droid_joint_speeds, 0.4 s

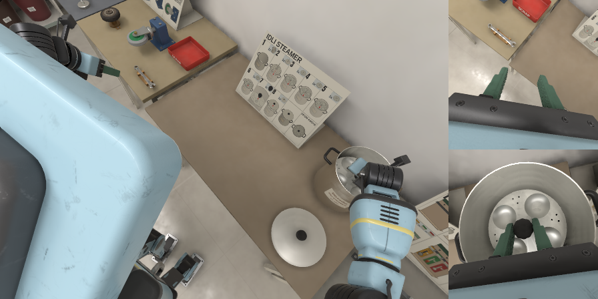R joints 85 47 -77 60 -116 58 31, 665 -477 170, 49 -14 -86, -26 -97 1, 32. L joints 68 73 -37 131 -114 94 57, 433 371 349, 56 9 -82, 17 -99 0, 55. Torso joints 502. Base. Camera 207 -203 852, 36 22 -91, 55 -83 2

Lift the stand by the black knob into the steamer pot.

[-0.02, -0.02, 0.00, -0.04, 0.01, -0.02, -0.02, 0.54, 0.01, -0.01, 0.00, 0.00, 0.00, 0.01, 0.00, 0.50, 0.000, 0.000, 0.000, 0.000]
